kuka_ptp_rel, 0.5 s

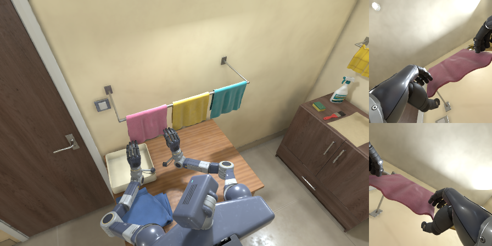R joints 23 62 -88 63 -109 -81 146, 637 -71 1156, 83 17 52, -53 0 85, 52, tips 15 13 124, 21 80 125, 4 80 125, -13 81 121, -27 82 109. L joints 30 62 -92 64 -109 -82 151, 637 119 1147, 84 -18 52, 53 0 -85, 52, tips 15 -13 125, 21 -80 125, 4 -80 126, -12 -81 122, -28 -83 109. Torso joints 528. Base. Camera -219 208 2159, 63 -30 -72, -43 -90 0

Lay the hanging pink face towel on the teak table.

R: PTP_REL {A1 -0.01, A2 0.31, A3 0.22, A4 0.18, A5 0.20, A6 0.38, A7 -0.09}
R: GRIP(49.6)
R: SET_thumb({thumb_x 0.0, thumb_y 2.5, thumb_z 0.0})
R: SET_index({index_x 0.0, index_y -2.6, index_z 0.0})
R: SET_middle({middle_x 0.0, middle_y -2.5, middle_z 0.0})
R: SET_ring({ring_x 0.0, ring_y -2.0, ring_z 0.0})
R: SET_little({little_x 0.0, little_y -2.1, little_z 0.0})
L: PTP_REL {A1 -0.04, A2 0.26, A3 0.18, A4 0.08, A5 0.17, A6 0.29, A7 -0.02}
L: GRIP(49.5)
L: SET_thumb({thumb_x -0.1, thumb_y -3.1, thumb_z 0.0})
L: SET_index({index_x 0.0, index_y 2.6, index_z 0.0})
L: SET_middle({middle_x 0.0, middle_y 3.0, middle_z 0.0})
L: SET_ring({ring_x 0.0, ring_y 2.6, ring_z 0.0})
L: SET_little({little_x -0.1, little_y 2.2, little_z 0.1})
